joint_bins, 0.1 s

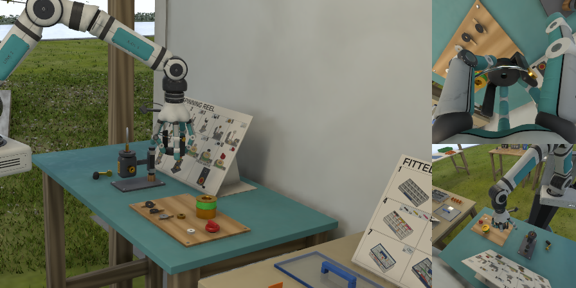R joints 38 28 91 0 61 -19, 509 -357 174, 0 0 -100, 94 -33 0, 52, tips 0 -33 146, 93 -30 143, 20 28 147, -20 28 147, -94 -30 143. Torso joints 675. Camera -685 -1595 655, 72 64 -26, 67 -74 4

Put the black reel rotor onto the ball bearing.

122 119 135 128 130 138 60 128 128 128 127 128 128 128 128 128 128 128 128 129 128 128 128
